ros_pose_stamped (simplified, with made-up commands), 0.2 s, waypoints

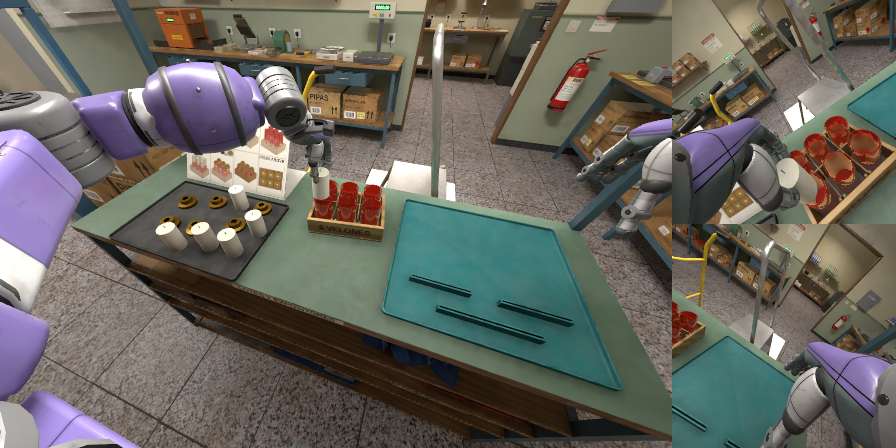R 497 -253 307, 0 0 -100, 100 0 0, 96, tips 15 -12 123, 21 106 124, 4 106 125, -13 107 122. L 591 223 193, 0 -1 -100, -100 0 0, 38, tips 15 -19 124, 24 -72 125, 6 -72 125, -10 -42 56. Base. Camera 139 26 509, 66 23 -72, 32 -95 0
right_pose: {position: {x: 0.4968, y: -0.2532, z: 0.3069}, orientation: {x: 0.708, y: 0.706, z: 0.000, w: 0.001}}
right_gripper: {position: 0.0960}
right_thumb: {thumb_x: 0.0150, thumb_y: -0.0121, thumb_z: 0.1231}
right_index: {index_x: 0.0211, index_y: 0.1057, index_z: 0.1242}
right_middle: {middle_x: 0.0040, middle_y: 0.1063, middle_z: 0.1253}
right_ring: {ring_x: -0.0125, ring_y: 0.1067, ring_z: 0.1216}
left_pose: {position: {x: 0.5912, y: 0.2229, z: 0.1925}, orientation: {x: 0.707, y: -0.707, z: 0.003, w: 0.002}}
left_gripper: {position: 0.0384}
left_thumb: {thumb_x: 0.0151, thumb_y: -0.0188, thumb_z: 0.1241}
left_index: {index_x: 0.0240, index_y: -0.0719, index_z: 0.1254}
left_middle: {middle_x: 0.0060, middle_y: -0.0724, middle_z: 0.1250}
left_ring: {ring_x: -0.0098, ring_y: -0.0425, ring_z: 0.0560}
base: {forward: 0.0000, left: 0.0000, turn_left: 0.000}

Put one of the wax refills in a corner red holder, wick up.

right_pose: {position: {x: 0.4969, y: -0.2532, z: 0.3067}, orientation: {x: 0.708, y: 0.706, z: 0.000, w: 0.001}}
right_thumb: {thumb_x: 0.0149, thumb_y: -0.0120, thumb_z: 0.1231}
left_pose: {position: {x: 0.5911, y: 0.2173, z: 0.1835}, orientation: {x: 0.707, y: -0.707, z: 0.010, w: 0.001}}
left_gripper: {position: 0.0235}
left_thumb: {thumb_x: 0.0159, thumb_y: -0.0316, thumb_z: 0.1216}
left_index: {index_x: 0.0235, index_y: -0.0659, index_z: 0.1243}
left_middle: {middle_x: 0.0060, middle_y: -0.0664, middle_z: 0.1231}
left_ring: {ring_x: -0.0098, ring_y: -0.0425, ring_z: 0.0559}
base: {forward: 0.0000, left: 0.0001, turn_left: 0.000}
